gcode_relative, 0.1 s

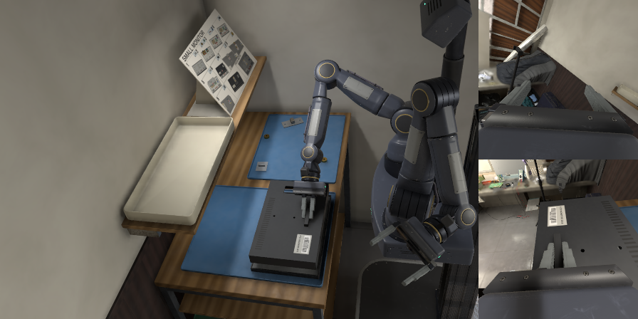R 395 111 109, 0 82 -57, 100 -1 0, 15. L 116 468 372, 73 68 -7, 66 -66 35, 110. Base. Camera 139 1203 1370, 30 -70 -65, -95 -25 -17

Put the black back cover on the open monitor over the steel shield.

T1 G91 G1 X-0.3 Y0.2 Z-0.5 A0.0 B0.0 C0.0 S0.3
